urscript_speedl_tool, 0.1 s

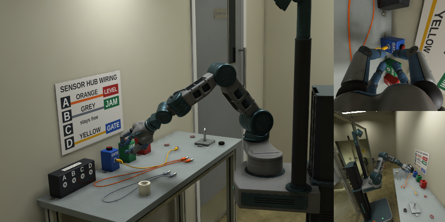R -192 560 1776, -64 66 39, -2 -53 85, 32, tips 0 -26 157, 26 0 157, 0 26 157, -25 0 157. Base. Camera 683, -1 22 97, 100 4 0

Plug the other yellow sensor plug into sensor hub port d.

speedl(in_tool([-0.025, 0.019, -0.005, -0.07, -0.07, 0.08]), a=5)
rq_move(204)
set_thumb([0.000, 0.000, 0.000])
set_index([0.000, 0.000, 0.000])
set_middle([0.000, 0.000, 0.000])
set_ring([0.000, 0.000, 0.000])
set_base([0.000, 0.000, 0.00])
